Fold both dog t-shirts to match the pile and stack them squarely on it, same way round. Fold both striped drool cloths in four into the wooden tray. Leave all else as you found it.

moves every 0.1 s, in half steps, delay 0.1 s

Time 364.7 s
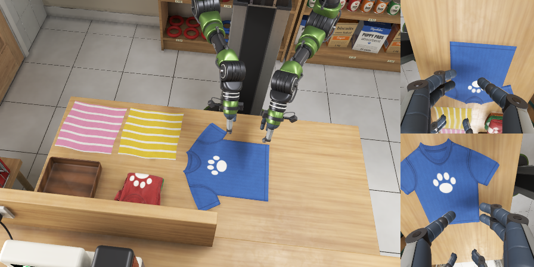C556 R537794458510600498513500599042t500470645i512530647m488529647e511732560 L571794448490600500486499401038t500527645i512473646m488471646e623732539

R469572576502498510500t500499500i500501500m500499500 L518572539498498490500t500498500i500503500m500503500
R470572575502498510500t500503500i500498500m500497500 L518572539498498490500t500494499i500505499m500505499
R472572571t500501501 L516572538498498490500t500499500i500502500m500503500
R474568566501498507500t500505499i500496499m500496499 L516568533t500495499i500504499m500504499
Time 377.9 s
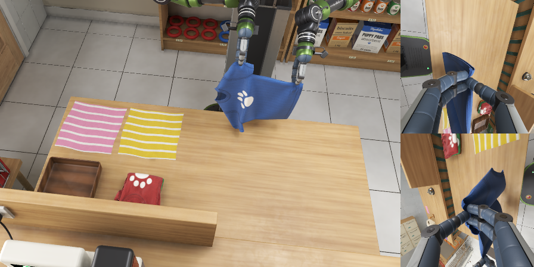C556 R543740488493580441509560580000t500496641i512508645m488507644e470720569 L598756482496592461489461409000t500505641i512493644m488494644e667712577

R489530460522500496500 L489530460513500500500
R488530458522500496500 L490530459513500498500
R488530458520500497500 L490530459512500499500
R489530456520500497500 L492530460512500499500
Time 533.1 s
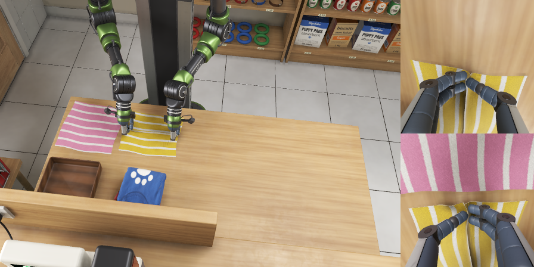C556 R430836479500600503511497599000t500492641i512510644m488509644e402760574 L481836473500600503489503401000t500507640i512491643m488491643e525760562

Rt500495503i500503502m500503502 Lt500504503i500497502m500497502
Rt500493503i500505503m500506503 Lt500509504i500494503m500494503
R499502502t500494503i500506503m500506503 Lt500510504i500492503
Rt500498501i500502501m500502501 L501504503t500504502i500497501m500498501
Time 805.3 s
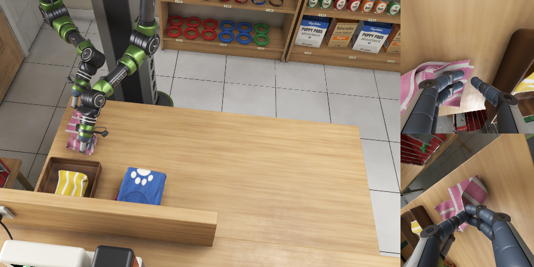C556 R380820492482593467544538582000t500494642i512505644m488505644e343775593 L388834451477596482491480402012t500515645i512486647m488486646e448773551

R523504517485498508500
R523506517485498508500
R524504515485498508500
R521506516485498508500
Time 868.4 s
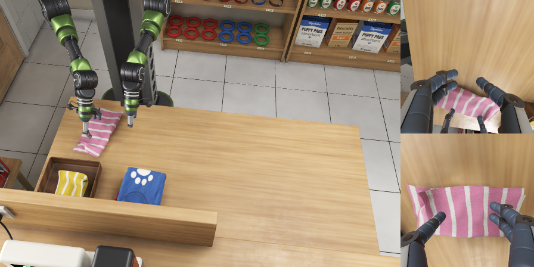C556 R393830477503600502517498599080t500451645i512548647m488548647e358746567 L434822481488599501502501400033t500525646i512475647m488475647e461747580

R494496503499500493500t500505500i500495500m500495500 L440512489503512504500
R494496503500500491500t500504500i500495500m500495500 L439512491504512502500
R492498503500498491500t500505500i500495500m500495500 L439512491502512501500
R492498503500498491500t500505500i500495500m500495500 L441512492501510503500
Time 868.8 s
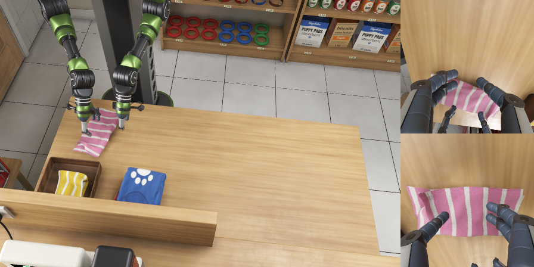C556 R392829478507600502517497599066t500459645i512542647m488541647e357746569 L425824479487599503495503400033t500525646i512475647m488475647e460748574

R491498504499500493500t500505500i500495500m500495500 L442512490501510503500
R493498505499500493500t500505500i500495500m500495500 L446512492503510504500
R494498503499500493500t500505500i500491500m500495500 L448510491503510504500
R495498502501500494500t500505500i500495500m500495500 L452510493504510502500
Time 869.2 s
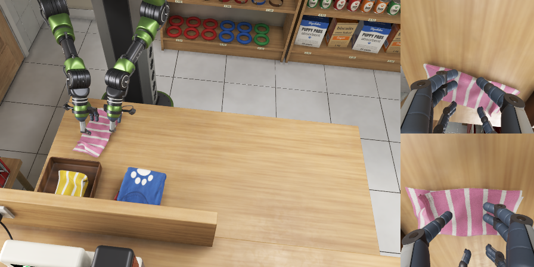C556 R391829478511599502516496599054t500465646i512536647m488535647e355746570 L416827477487599505490503401033t500525646i512475647m488475647e458748569

R495498502501500494500t500505500i500495500m500495500 L456508493502510501500
R495498502501500494500t500505500i500495500m500495500 L463508494502508501500
R495498504t500505500i500495500m500495500 L469506495501506503500
Rt500502500i500498500m500498500 L477504497
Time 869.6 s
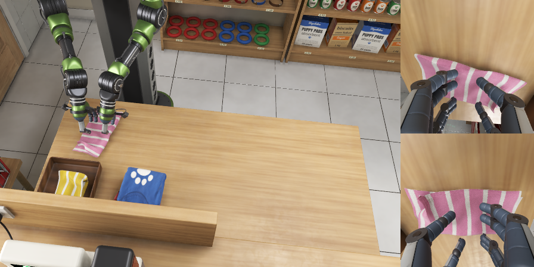C556 R390829478515599502516495599042t500471646i512530647m488530647e355747571 L409828476486599507485505401033t500525646i512475647m488475647e456748564

R498498504499500497500t500508498i500494499m500494499 L483502498
Rt500501500i500498500m500498500 L489500499500502500500
Rt500505499i500495499m500495499
Rt500497501i500501500m500500501
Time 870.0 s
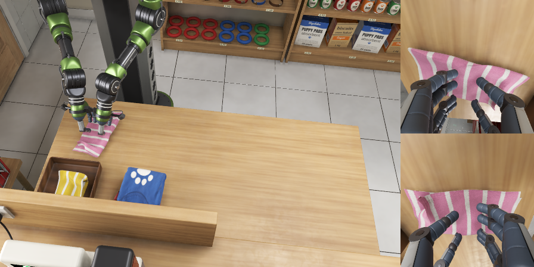C556 R390829478516599502516495599031t500477645i512524646m488525646e354747571 L406829475485599508483505402033t500525646i512475647m488475647e455748562

Ri500501500
hold
hold
R501502503500502500500m500500499 L502502501500502500500t500501500
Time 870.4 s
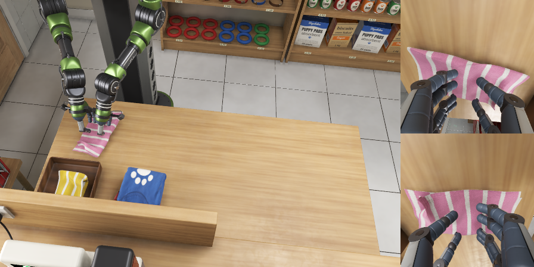C556 R390829478516599502516495599034t500474646i512525646m488525647e354747572 L405829475486599508483505402033t500525646i512475647m488475647e455748562

R503504504500504500500t500498500i500502500m500501499 L502504501500504500500t500502500i500499500m500498500
R505510503500506500500 L504510500500506500500
R507512504500508500500m500502500 L505512498500508500500t500502500i500498500
R507516504500508500500 L505516498500508500500
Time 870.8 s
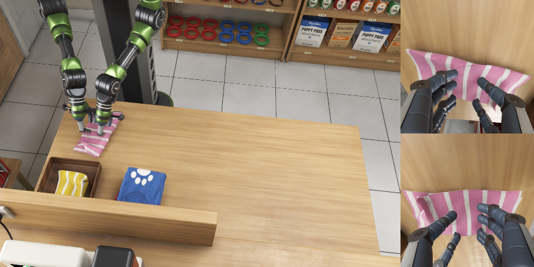C556 R390830478516599502518495598037t500472646i512526646m488526646e354747571 L406830475486599508481505402036t500527646i512474647m488474647e455748561

R505516503500508500500 L505516498500508500500
R504516502 L504516500
R502514501 L502514501
R502512501 L501514503
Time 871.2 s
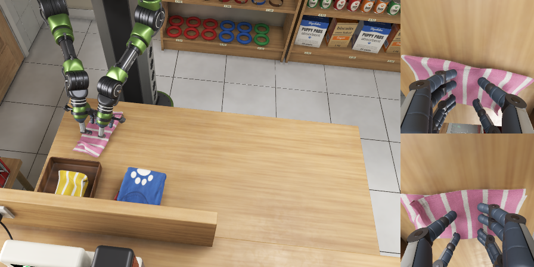C556 R391833479516599501522495598038t500472646i512527646m488527646e355746570 L407833475486599509477505403038t500528646i512473647m488473647e454748560

R501512503 L499512502
R499512502 L499512502
R499512502 L500510500
R499510502 L500508500i500500499
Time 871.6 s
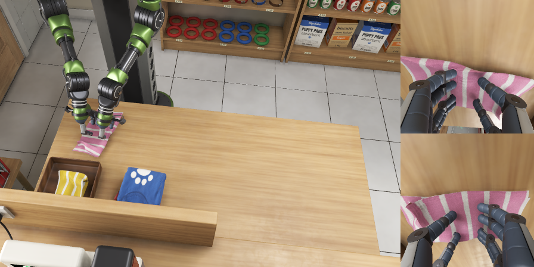C556 R391835479517599501522495597038t500472646i512527646m488527646e355746569 L407835475486599509477506403038t500528646i512473647m488473647e454748560

L502506501
L501506503
hold
Rt500499500 Lt500501499
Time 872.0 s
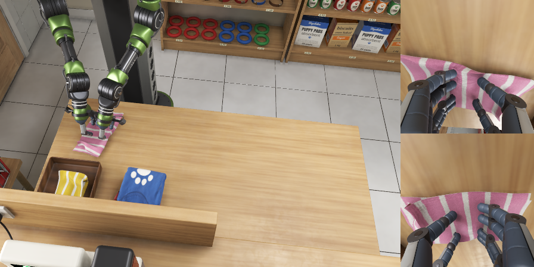C556 R391835478517599501522495597037t500473645i512527646m488527646e356746569 L407835474486599508477505403037t500527646i512473646m488473647e454747559

hold
Lt500502500
Ri500500501 Li500500501
Lt500500501i500502501m500501500
R499506502t500506499i500495499m500495499 L501504503t500494499i500505499m500507498
R499508502t500514496i500490497m500489497 L501506503t500486496i500511497m500513496
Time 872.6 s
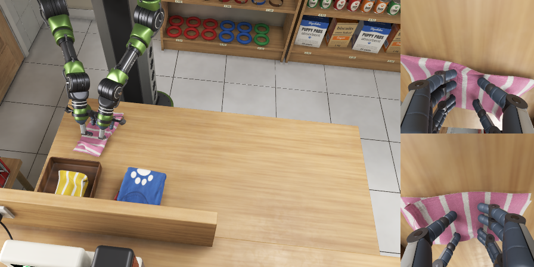C556 R391835478517599501522495598037t500472645i512527647m488526646e356746569 L407835474486599508477505403037t500527645i512473647m488474647e454747559

Rt500521493i500484495m500484495 L501508503t500479492i500517495m500518494
Rt500517494i500485496m500486496 Lt500484494m500514496
Rt500508498i500492499m500492499 Lt500494499i500508499m500507499
Rt500499502i500498501m500499501 Lt500502503i500501502m500501502
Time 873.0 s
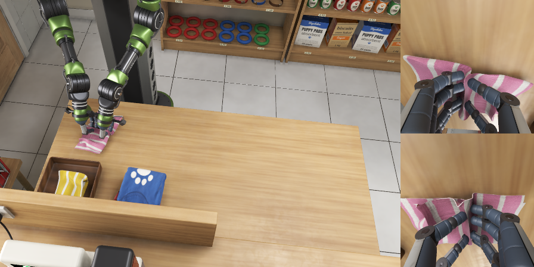C556 R391836478517599501522495597003t500492639i512512642m488511642e356746568 L407836475486599509477505403003t500508639i512487642m488490642e454747559

Rt500497503i500500502m500501502 Lt500504503i500499502m500499502
Rt500495503i500502502m500503502 Lt500505503i500497502m500496502
Rt500491504i500507503m500507503 Lt500509504i500493503m500492502
Rt500489503i500509503m500509502 Lt500511503i500491503m500490502
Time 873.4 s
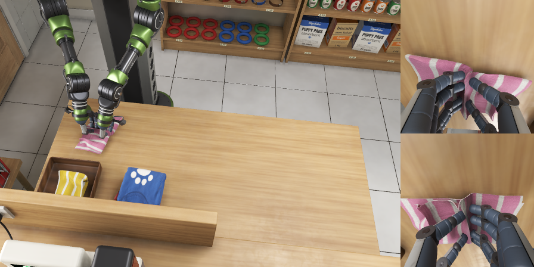C556 R391836478517599501522495597008t500488642i512512643m488513645e356746568 L407836474486599509477505403008t500513642i512488643m488488645e454747559

Rt500490502i500510503 Lt500510503i500490503m500491502
Rt500490502i500510503m500505501 Lt500509502i500490503
R500506504t500493502m500501500 Lt500506502i500493503m500499500
Rt500496502i500505502 Lt500506502i500494503m500501500
